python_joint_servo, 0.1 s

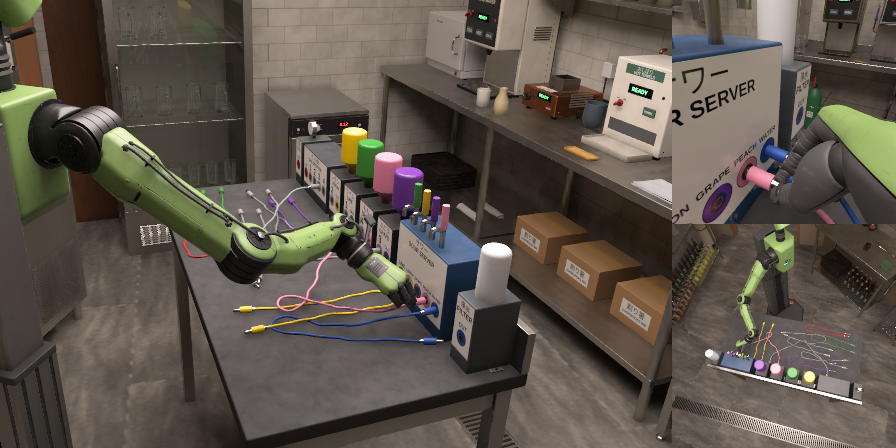R joints 3 54 70 -80 133, 371 -714 76, 31 -44 -84, -65 -75 15, 0, tips 14 39 125, 16 56 126, 7 44 66, -10 40 58. Torso joints 779. Base. Camera -880 -890 845, 87 24 -42, 29 -96 4
arm.servo_j([0.046, 0.947, 1.230, -1.399, 2.323])
arm.gripper.move(0.000)
arm.move_thumb(0.014, 0.039, 0.125)
arm.move_index(0.016, 0.056, 0.126)
arm.move_middle(0.007, 0.044, 0.066)
arm.move_ring(-0.010, 0.040, 0.058)
torso.move(0.779)
base.move(0.000, 0.000, 0.000)

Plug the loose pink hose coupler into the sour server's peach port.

arm.servo_j([0.088, 0.942, 1.192, -1.374, 2.297])
arm.move_thumb(0.020, 0.071, 0.109)
arm.move_index(0.022, 0.025, 0.110)
arm.move_middle(0.007, 0.044, 0.063)
arm.move_ring(-0.010, 0.041, 0.057)
